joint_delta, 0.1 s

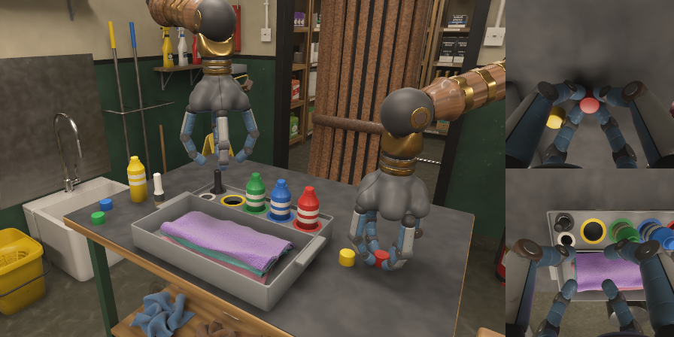R joints 33 69 -99 95 68 -83 21, 664 -73 165, 0 1 -100, 71 71 1, 63, tips 0 -41 179, 42 0 179, 0 42 179, -42 0 179. L joints 58 59 -110 93 57 -74 0, 620 290 20, 0 0 -100, -70 71 0, 24, tips 0 21 179, 22 0 179, 0 -22 179, -22 0 179. Torso joints 503. Base. Camera 1231 398 428, -77 -52 -37, -56 83 0

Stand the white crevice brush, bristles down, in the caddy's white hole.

R541506492499505506460501t500500500i500500500m500500500r500500500 L499499500498500501500485t500492496i489501495m499511495r511500495 T501 B500500500
